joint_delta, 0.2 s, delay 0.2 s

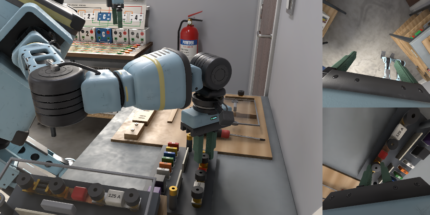R joints 75 86 -41 94 -93 94 84, 428 -575 861, -1 -1 -100, -97 -23 2, 24. L joints 13 120 35 113 121 -91 37, 418 369 1046, 0 0 -100, 0 -100 0, 110. Torso joints 340. Base. Camera 128 -1147 1255, 29 87 -39, 95 -32 0

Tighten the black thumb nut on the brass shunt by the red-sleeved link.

R488496516496495503999496 L499501500500500500500500 B500500500
